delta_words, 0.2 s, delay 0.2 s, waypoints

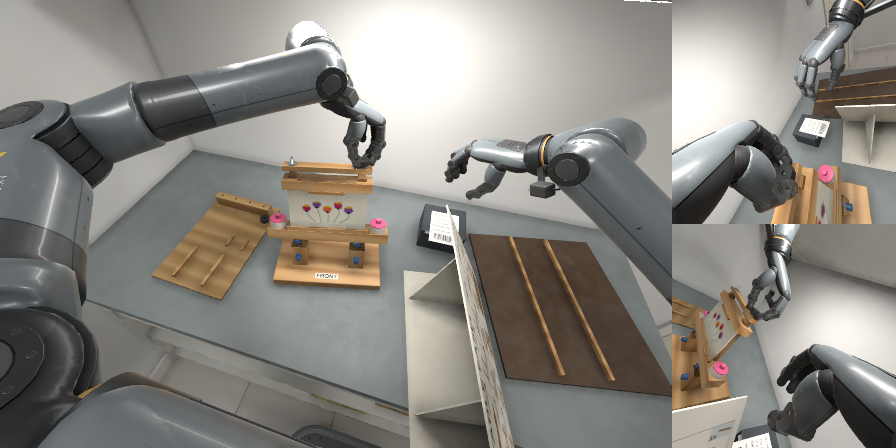R 259 385 443, -16 97 21, -57 -26 78, 34, tips 17 22 123, 26 72 125, 6 73 125, -15 72 121. L 56 357 486, -1 98 -18, -80 -12 -58, 18, tips 17 -30 123, 25 -65 124, 6 -63 124, -13 -40 60. Base. Head 17 49. Camera 683, 0 75 66, 100 0 0

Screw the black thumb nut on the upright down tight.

R right 1 open 1t500499500i500500500m500500500r500500500 L away 1 cw 38 tipright 7 close 15t500493498i499505499m500504499r500500500 B500500500 E502500
